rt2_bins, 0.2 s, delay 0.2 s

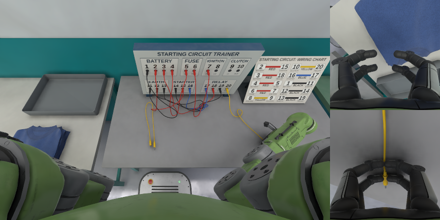R 323 -591 818, -5 -4 -100, 61 -79 0, 0, tips 19 -8 130, 18 6 130, -18 10 129, -18 -10 129. L 247 643 977, 7 -3 -100, 44 90 0, 33, tips 18 25 131, 18 -24 131, -18 -24 131, -18 24 131. Base. Head 0 60. Camera 98 2 1596, 50 0 -87, 0 -100 0

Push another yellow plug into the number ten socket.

0 129 128 155 128 128 146 255 128 128 128 128 128 128 128 128 128 128 128 128 128 128 128 128 128 128 189 128 128 128 128 128 128 128 128 128 128 128 128 128 128 128 128 128
